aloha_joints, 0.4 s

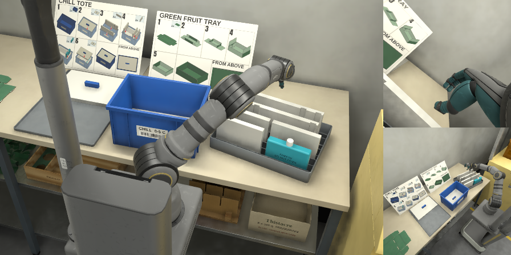R joints 61 42 46 79 -29 14 -2, 628 -272 1076, 33 -7 -94, 92 -21 34, 35, tips 13 15 105, 18 63 105, 4 63 105. Torso joints 593. Base. Camera -668 -281 1885, 75 19 -63, 27 -96 2
[1.073, 0.741, 0.798, 1.382, -0.503, 0.249, -0.039, 0.44, 0.013, 0.015, 0.105, 0.018, 0.063, 0.105, 0.004, 0.063, 0.105, 0.593, 0.000, 0.000, 0.000]

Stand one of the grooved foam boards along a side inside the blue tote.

[1.072, 0.741, 0.797, 1.381, -0.504, 0.249, -0.039, 0.43, 0.013, 0.016, 0.104, 0.018, 0.063, 0.105, 0.004, 0.063, 0.104, 0.593, 0.002, -0.013, 0.000]
